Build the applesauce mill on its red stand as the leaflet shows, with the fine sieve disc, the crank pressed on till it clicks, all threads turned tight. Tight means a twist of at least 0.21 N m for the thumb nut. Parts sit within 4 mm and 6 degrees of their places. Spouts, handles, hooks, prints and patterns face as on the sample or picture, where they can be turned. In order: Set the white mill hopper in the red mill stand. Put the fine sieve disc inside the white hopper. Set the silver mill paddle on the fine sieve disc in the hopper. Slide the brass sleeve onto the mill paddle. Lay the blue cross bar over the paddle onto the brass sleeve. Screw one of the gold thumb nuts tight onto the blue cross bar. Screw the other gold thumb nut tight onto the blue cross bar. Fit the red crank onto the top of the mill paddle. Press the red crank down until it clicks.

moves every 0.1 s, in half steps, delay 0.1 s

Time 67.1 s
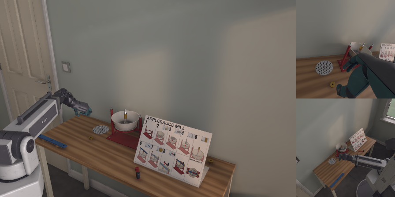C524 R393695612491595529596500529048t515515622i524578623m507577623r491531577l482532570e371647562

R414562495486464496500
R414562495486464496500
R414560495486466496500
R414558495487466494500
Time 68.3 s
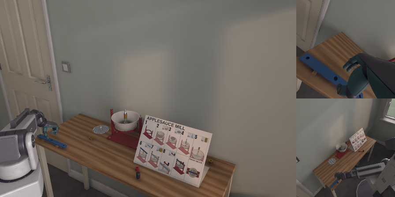C524 R338732609500600500552500586047t515516622i524579623m506579623r491532579l482532571e333674560

hold
hold
hold
hold
R502516505
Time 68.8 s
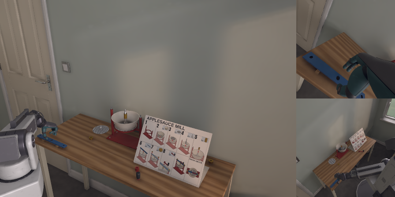C524 R337732609500600500551500586047t515516622i524579623m506579623r491532579l482532571e332675560

R502532510502502501500
R500534509
R501530503
R503524499
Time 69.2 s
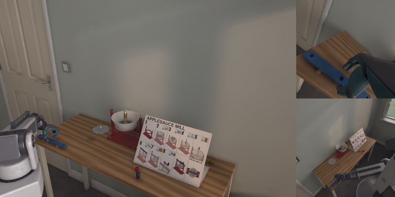C524 R337738611500600500551500586047t515516622i524579623m506579623r491532579l482532571e332680561

R503518499
R503508499
hold
hold
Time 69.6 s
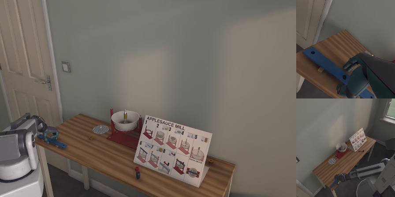C524 R337742610500600500551500586047t515516622i524579623m506579623r491532579l482532571e331683562

hold
Rt501507500i497494500m498493500
Rt501513500i498494500m497493501
Ri499494500m498493501
Ri500494500m499493501
Rt500504500i500494500m500493501
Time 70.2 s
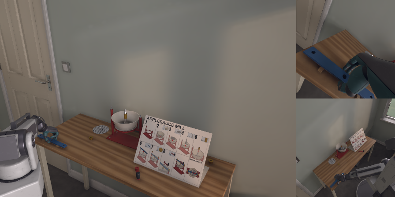C524 R337742610500600500551500586031t516526622i522573623m504572623r491532579l482532571e331683561

Rt500504500i500494500m500493501
Rt500506500i500494500m500493501
Rt501509499i500494500m501492500
Rt501511497i499493499m501491498
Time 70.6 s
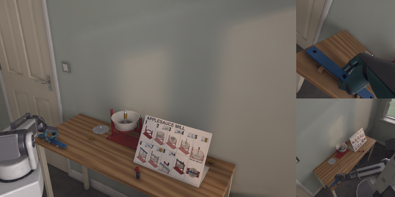C524 R337742610500600500551500586026t516527623i522569623m503568626r491532579l482532571e332683562

Rt501514495i499490498
Ri499489498
hold
R503496499
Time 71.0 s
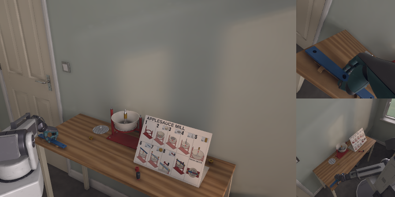C524 R337742610500600500551500586025t517527623i521567623m504566626r491532579l482532571e331683562

R504472500
R511446501
R537432502
R566428504
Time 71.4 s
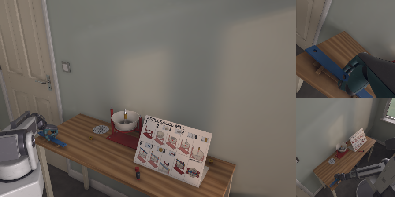C524 R337736611500600500551500586025t517526623i521567623m504566626r491532579l482532571e332678561

R583430506
R590432506
R592434505
R592434505498502499500
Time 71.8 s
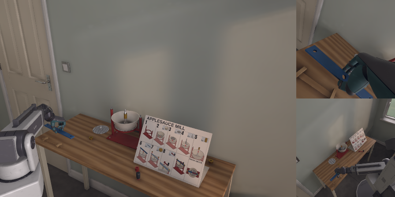C524 R354721612499600500551500586025t517526623i521567623m504566626r491532579l482532571e346666561

R592434505
R592434505500500500500
R592434505
R592434505
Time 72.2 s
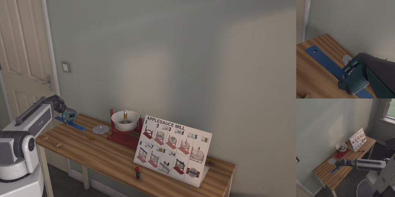C524 R373706613499600500552501586025t517526623i521567623m504566626r491532579l482532571e362654562

R590432506
R590434506
R596442507
R603452506
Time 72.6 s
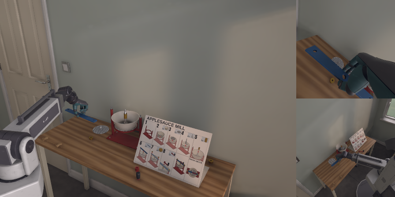C524 R393691614499600500551501586025t517526623i521567623m504566626r491532579l482532571e377642564

R606460505
R608468506
R609474507
R611476508
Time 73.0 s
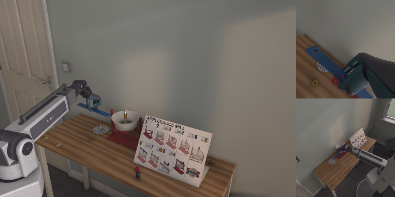C524 R415682615499600500551501586025t517526623i521567623m504566626r491532579l482532571e396635566

R611478508
R611480508
R612482506
R612486506
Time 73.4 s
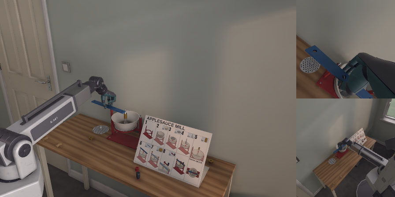C524 R439678617499600500552501586025t517526623i521567623m504566626r491532579l482532571e416631570

R608498506
R599512504
R561522502
R522524499
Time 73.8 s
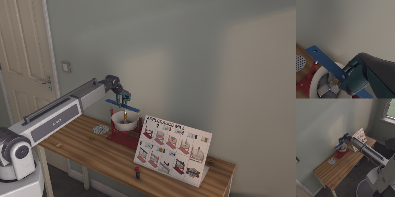C524 R462677618499600500552501586025t517526623i521567623m504566626r491532579l482532571e437630573

R501514498
hold
hold
R503500499
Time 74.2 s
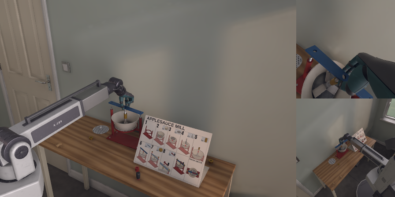C524 R465681618500600500552500586025t517526623i521567623m504566626r491532579l482532571e439633573

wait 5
R501498498
hold
hold
hold
R501502498498498499500
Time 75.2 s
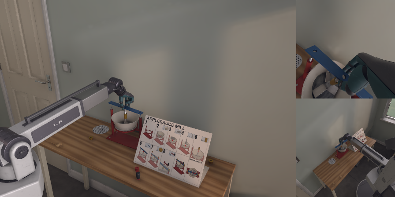C524 R465681618500600500552500586025t517526623i521567623m504566626r491532579l482532571e439633573

R501506498499496497500
R501508498500494496500
R499510497500494496500
R499510497500496496500
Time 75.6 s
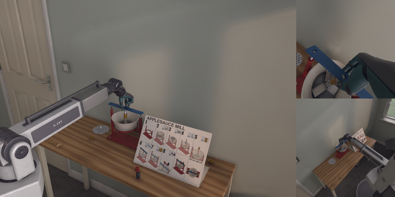C524 R465682618502600499549500587025t517526623i521567623m504566626r491532579l482532571e438634573

R501510498
R503510497
R503512497
R503510499
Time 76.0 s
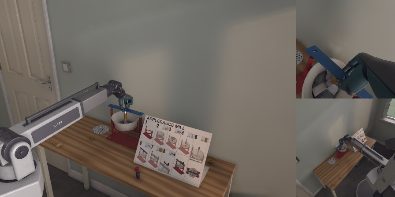C524 R465685618504600499548499588025t517526623i521567623m504566626r491532579l482532571e437636572

R501510498
R501510498
R503510499
R503510499t498506499
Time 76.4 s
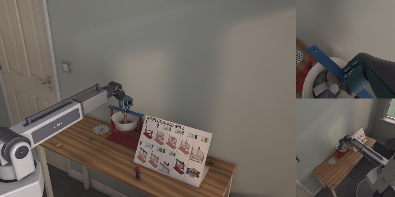C524 R464687618504600499548499588025t517526623i521567623m504566626r491532579l482532571e437638572

R501510498t498509498
R501512498t499513497
R502512496t499517495
R502508496t500521494
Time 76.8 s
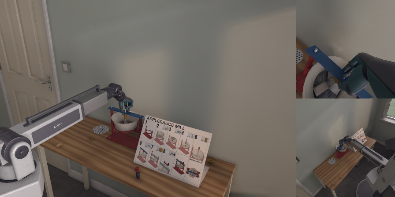C524 R464690618504600499548499588025t516526623i521566623m504566626r491532579l482532571e437641572

Rt500523492
hold
hold
Rt498502500i500494499m500495499
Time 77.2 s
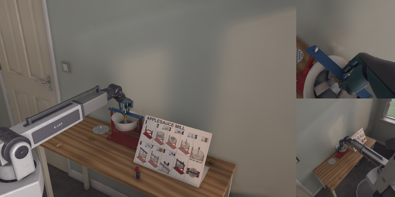C524 R464691618504600499548499588025t516528623i521568623m504567626r491532579l482532571e437642572

R503498499t500499500i500498500m500499500
R503496499i499500500m500500499
Rt500500499i500501500m500501500
R501494498i500501500m500501500
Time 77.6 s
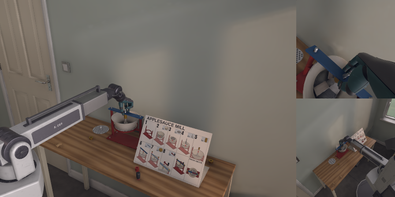C524 R465690618504600499548499588028t516525623i521568623m504568626r491532579l482532571e437641572

R503490499t500499500i500501500m500501500
R503474499t500496500i500504499m500504499
R503456499t500494500i501506499m501507498
R501448498500498500500t499492499i501507499m501509497
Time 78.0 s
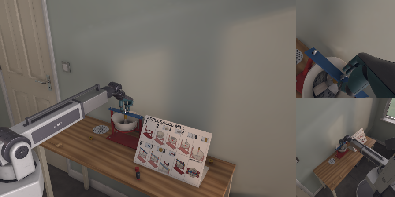C524 R465686618504600499548499588033t516523623i521571624m504571626r491532579l482532571e437639572

R502444496500494500500t499492499i502508499m502508498
R499438482499486502500t499495500i501505499
R497430468501478503500t500498500
R494432451501474503500t500501500i501500499m501500499
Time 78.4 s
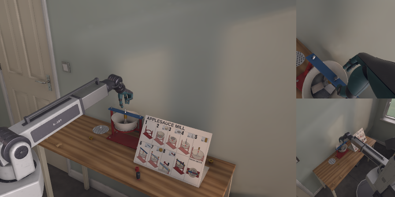C524 R464673615504600499541499591049t515515622i523579623m506580623r491532579l482532571e438628571

R492440441499474502500
R494460451499480502500m500499500
R497478468499488502500
R500492485
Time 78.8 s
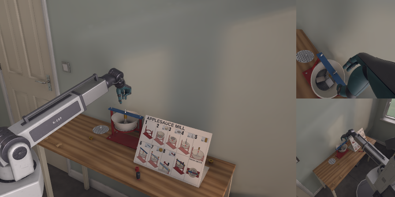C524 R462662605503600500525499597048t515516622i524579623m506579623r491532579l482532571e441618560

hold
R503500499500500500500
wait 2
B502496500
B507490500
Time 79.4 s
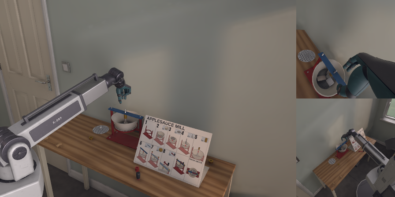C524 R462661604503600500524499597047t515516622i524579623m506579623r491532579l482532571e441617558

B512483500
B516477500
B520470500
B523464499
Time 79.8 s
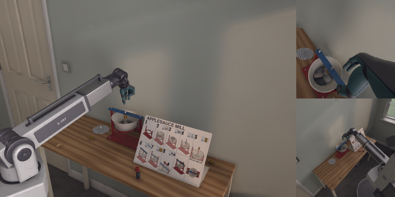C524 R470661601503600500524499597047t515516622i524579623m506579623r491532579l482532571e449617555

B527459499
B531454500
B534450500
B535447499
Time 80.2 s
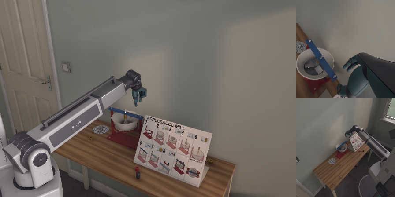C524 R489661593503600500524499597047t515516622i524579623m506579623r491532579l482532571e469617547

B537444499
B538442500
B539442500
B539442499
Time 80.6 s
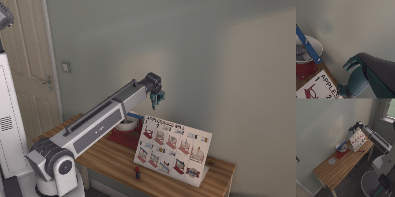C524 R517661582503600500525499597047t515516622i524579623m506579623r491532579l482532571e496617537

B538443499
B537444500
B535447500
B533451499
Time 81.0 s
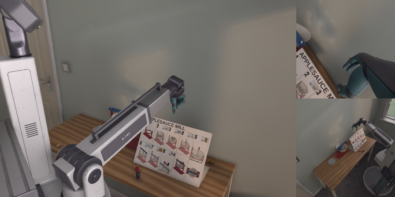C524 R545661571503600500525499597047t515516622i524579623m506579623r491532579l482532571e524617526

B530455499
B527460500
B523465500
B519471500
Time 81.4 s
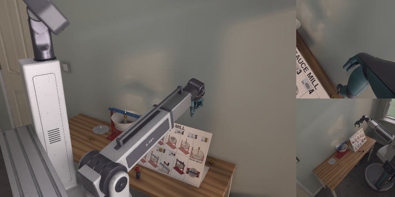C524 R568661562503600500525499597047t515516622i524579623m506579623r491532579l482532571e546617517

B515478500
B511484500
B506491500
hold
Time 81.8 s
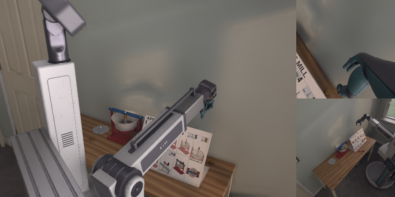C524 R580662557503600500525499597047t515516622i524579623m506579623r491532579l482532571e558617512

hold
hold
hold
hold
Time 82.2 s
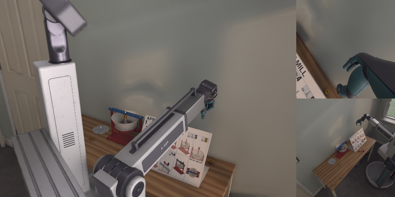C524 R580661557503600500525499597047t515516622i524579623m506579623r491532579l482532571e559617512

R524526496502488501500
R545554492501476503500
R557570491501470503500
R560578490503466503500
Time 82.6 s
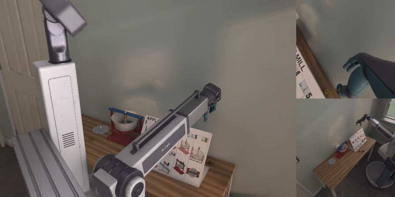C524 R584667556502600500516499599047t515516622i524579623m506579623r491532579l482532571e565622511

R558584489503464503500
R553586489501464503500
R542590490501466503500
R535596492501466503500
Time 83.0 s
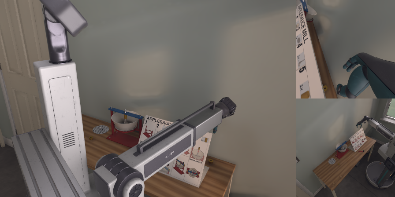C524 R596685554500600502490498599047t515516622i524579623m506579623r491532579l482532571e583637511

R524600496501468503500
R515600500500468500500
R509600504498470499500
R503600508498472499500
